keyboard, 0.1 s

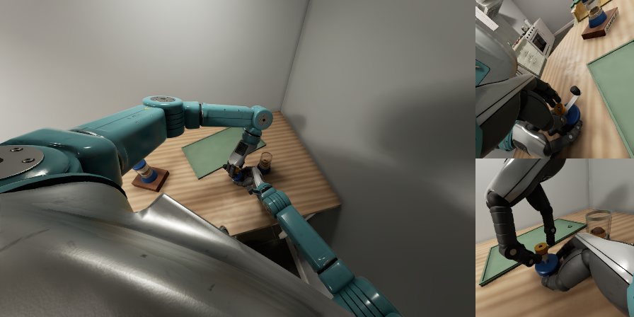R 2 589 335, -77 58 28, 35 0 94, 21, tips 15 21 124, 15 70 125, 6 45 63. L -2 532 335, 0 100 0, 58 0 81, 29, tips 14 -25 125, 24 -70 125, 6 -69 125. Base. Head 30 54. Camera 605, 0 81 59, 100 0 0

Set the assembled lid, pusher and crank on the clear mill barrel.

R> x15 L> r1 q3 x1
